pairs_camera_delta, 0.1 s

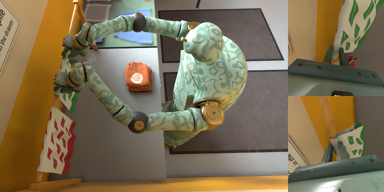R -392 -210 833, -76 28 59, 65 31 70, 21. L -387 -30 750, -76 28 59, 65 30 70, 20. Base. Camera 1896, -1 -41 -91

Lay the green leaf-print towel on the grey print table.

R: position x=+1 y=-1 z=-2 rotation rx=+0.0 ry=-0.3 rz=+0.2 grip=-2 | L: position x=+2 y=-1 z=-1 rotation rx=+0.1 ry=+0.1 rz=-0.1 grip=-3 | base forward=+0 left=+0 turn_left=+0.0
